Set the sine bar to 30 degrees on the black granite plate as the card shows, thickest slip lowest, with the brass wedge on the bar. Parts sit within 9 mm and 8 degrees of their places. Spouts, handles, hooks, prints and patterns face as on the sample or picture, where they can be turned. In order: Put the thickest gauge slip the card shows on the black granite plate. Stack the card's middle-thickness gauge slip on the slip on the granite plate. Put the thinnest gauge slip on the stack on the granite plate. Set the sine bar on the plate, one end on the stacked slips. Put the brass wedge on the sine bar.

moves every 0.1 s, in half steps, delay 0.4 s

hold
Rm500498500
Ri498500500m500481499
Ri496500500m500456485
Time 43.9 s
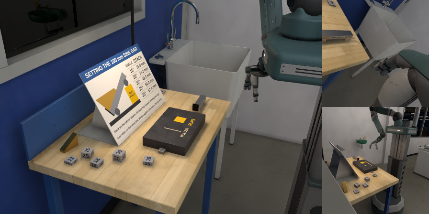C527 R598643559499600500493500600096t515488623i521606624m504606625e601512573

Ri495500500m501445462
Rm502460457
Ri498500500m502483470
hold
Rm500499494
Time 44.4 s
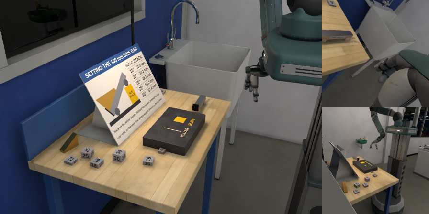C527 R598643559499600500493500600080t515488623i517606624m504560608e601512573

Rm500500495
B501500503
B502500510
B504500521
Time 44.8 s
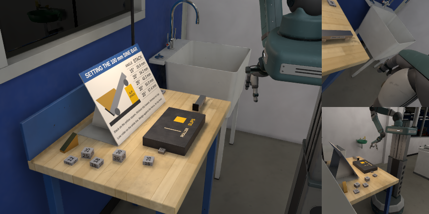C527 R598643559499600500493500600071t515488623i516605624m506543579e601512573

B505500532
R498500499 B507500542
B509500551
B511501560
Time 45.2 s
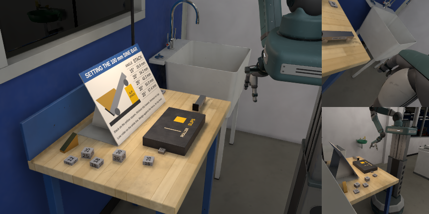C527 R595643559499600500491500600071t515488623i516605624m506543574e598512572

B513501567
B514501573
B514501577
B515501582
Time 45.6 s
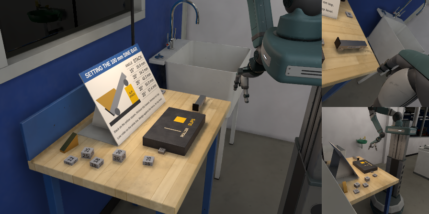C527 R584643556499600500479500598071t515488623i516605624m506543574e588512570

B515501585
B516501586
B516501586
B516501583
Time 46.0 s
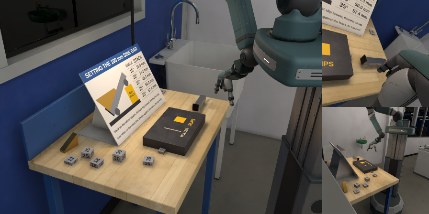C527 R563643546499600500457500590071t515488623i516605624m506543574e560512560

B515501581
B514501577
B513501570
B511501564
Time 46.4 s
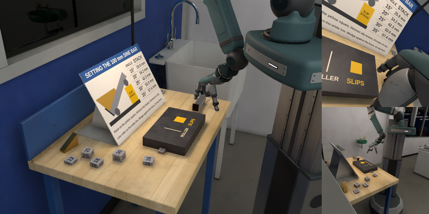C527 R544643532500600500436500577071t515488623i516605624m506543574e538512544

B510501555
B508501547
B507501536
B505501527
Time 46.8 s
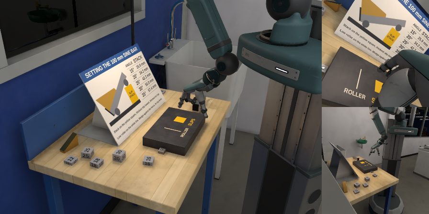C527 R532643518500600500423500564071t515488623i516605624m506543574e526512531

B503500516
hold
hold
hold
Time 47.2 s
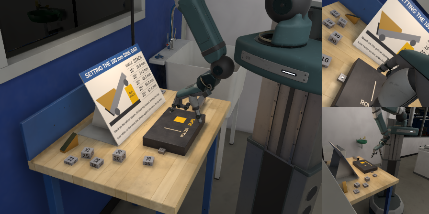C527 R525643506500600499415500553071t515488623i516605624m506543574e516512517

R500500500
hold
hold
R479504499500496500500t500508502i500493502
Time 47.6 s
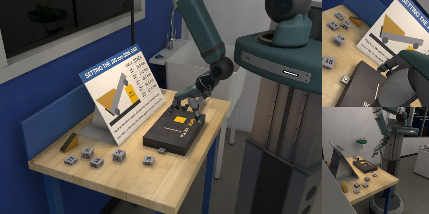C527 R525643506500600499415500552071t515488623i516605624m506543574e515512516

R456510497500490500500t500512501i500489501
R429518496500484500500t500512501i500487501
R411522494500482500500t500510498i500488495
R396526493500482500500t500510492i500488487
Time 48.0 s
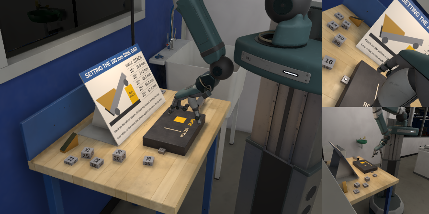C527 R525643506500600499415500552071t515488623i516605624m506543574e515512516

R390528493500482500500t500512485i500489483
R388528492502482501500t501512491i500496498
R384528493502484501500t500512497i500491499m500500497
R384528493502486501500t500502494i500499495m500501500
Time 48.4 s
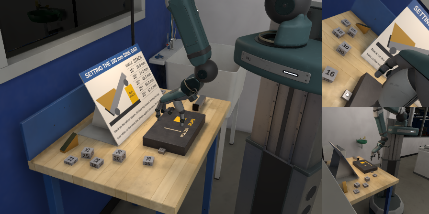C527 R507647505500600500409500541043t515506622i516584620m506543574e511510507

R384528493500488500500t500505496i501494496m500500499
R386528492500488500500t501512495i502489496m500500497
R386528492502488501500t500497501i500501499m500500501
R388528492502490501500t500493498i499507498m500500502
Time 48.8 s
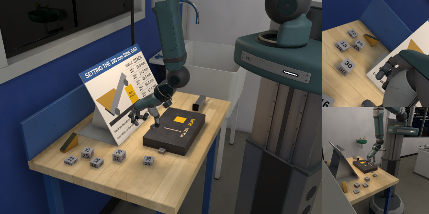C527 R486653504500600501405500532025t516519613i516575614m506544573e509512501

R388528492502492501500
R395526492502492501500
R403524493501492503500
R422518494
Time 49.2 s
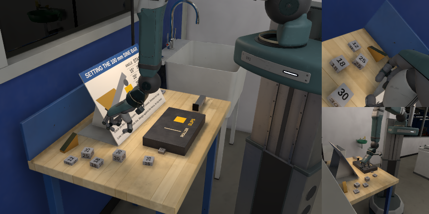C527 R460660503501600502403501523024t516520609i516574608m506544573e504520495

R442512496499498502500
R467506497500498500500
hold
R500500500
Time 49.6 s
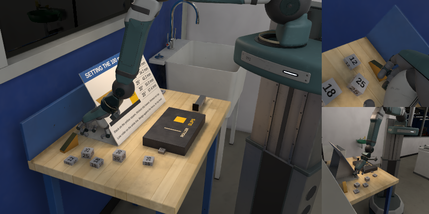C527 R440665501501600502402500518030t516516607i516578608m506544574e502530492

hold
R500504500
R499518502499502502500
R499534502497504501500
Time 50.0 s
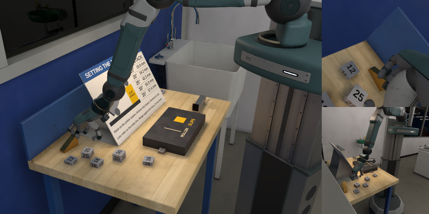C527 R436665501501600502401501517030t516516607i516578608m506544574e502533491

R501546503497506501500
R501552503497506503500
R499550502
R499542502t501505500i501495500
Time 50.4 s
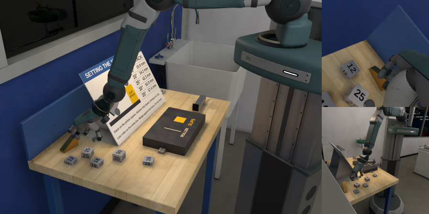C527 R436669501500600502402500518030t516516607i516578608m506544574e502537491

R500528500t501512499i501489500
R502514501i501488500
R500504500t500502500i500500499
Rt500500499i501498498m500500498
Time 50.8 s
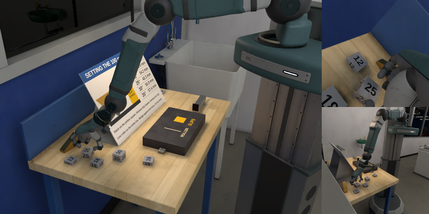C527 R436679502499600500402499521028t516517607i516577608m506544574e503547491

R500502500t500504498i501494497m500500497
Rt500506498i501492497m500500497
Rm500500497
Rt501510498i501490497m500500497
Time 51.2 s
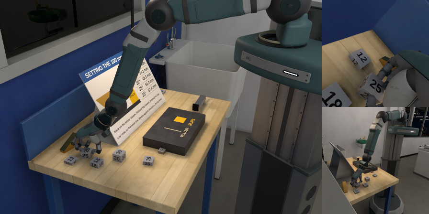C527 R436680502499600500402499521019t517523607i517572608m506544574e503549491

R500498500m500500497
R500488500m500500497
R504476501t501510497m500500497
R517458506500504500500
R538446513498508499500i502490496m500500497
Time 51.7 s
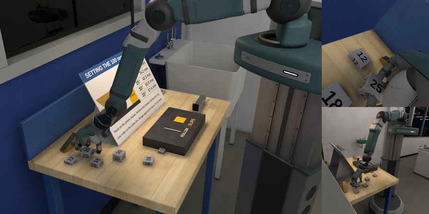C527 R436681502499600500402499521018t516523606i517570607m506544569e503549491

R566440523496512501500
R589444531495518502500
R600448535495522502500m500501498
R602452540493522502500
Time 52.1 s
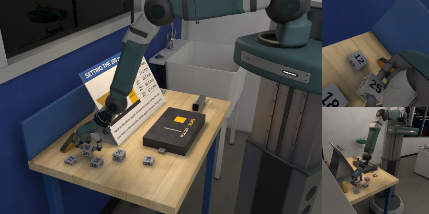C527 R438675502499600500403499522018t517523607i517570608m506544566e502540493

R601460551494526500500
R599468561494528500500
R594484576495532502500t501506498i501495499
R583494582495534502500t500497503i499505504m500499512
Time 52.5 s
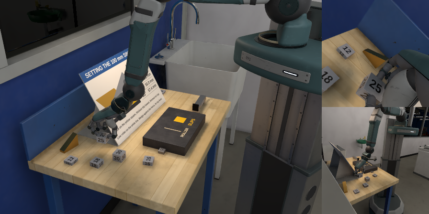C527 R456664508497600496406498535019t517523607i517570608m506545563e505524499

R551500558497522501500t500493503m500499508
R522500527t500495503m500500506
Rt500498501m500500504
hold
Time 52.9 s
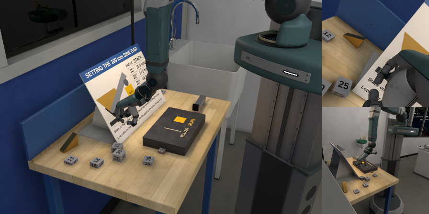C527 R475658521494600493415498553002t518534603i519559604m506545563e511519511

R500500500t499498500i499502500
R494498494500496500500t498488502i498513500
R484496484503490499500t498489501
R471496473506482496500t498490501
